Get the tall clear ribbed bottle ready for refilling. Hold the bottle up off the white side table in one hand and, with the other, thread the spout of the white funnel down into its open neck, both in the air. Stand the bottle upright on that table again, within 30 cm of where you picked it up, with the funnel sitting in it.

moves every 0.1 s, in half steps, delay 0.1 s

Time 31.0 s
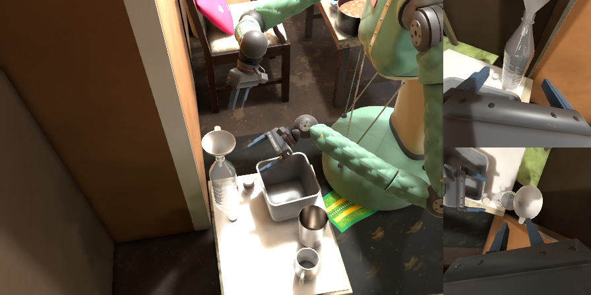C550 R483759504466587463438450440036e504769635 L495818494413541472470500595110e645815439

hold
hold
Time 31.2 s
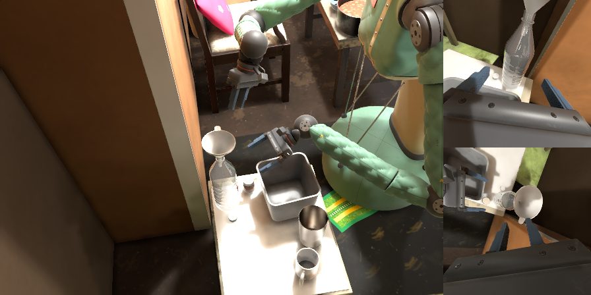C550 R483759504466587464438450440036e504769635 L495818494413541472470500595110e645815439

hold
hold
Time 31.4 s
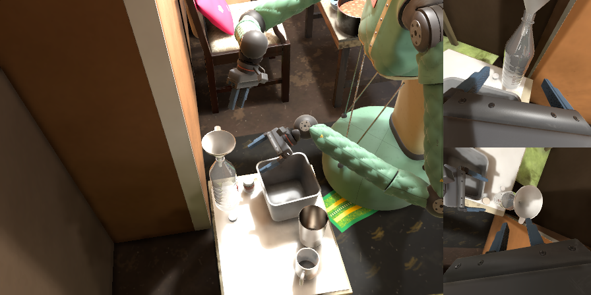C550 R483759504466587464438450440036e504769635 L495818494413541472470500595110e645815439

hold
hold
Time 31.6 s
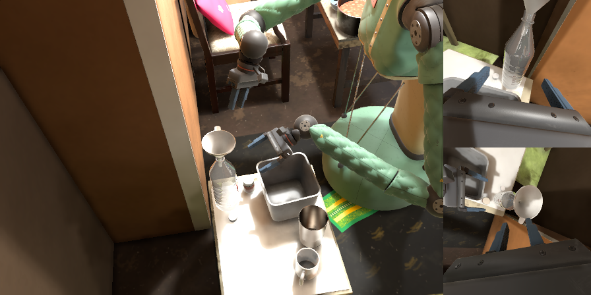C550 R483759504466587464438450440036e504769635 L495818494413541472470500595110e645815439

hold
hold
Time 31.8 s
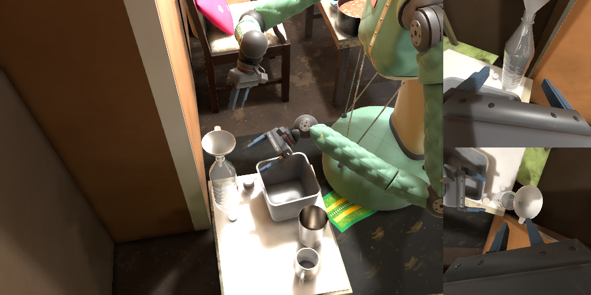C550 R483759504466587464438450440036e504769635 L495818494413541472470500595110e645815439

done
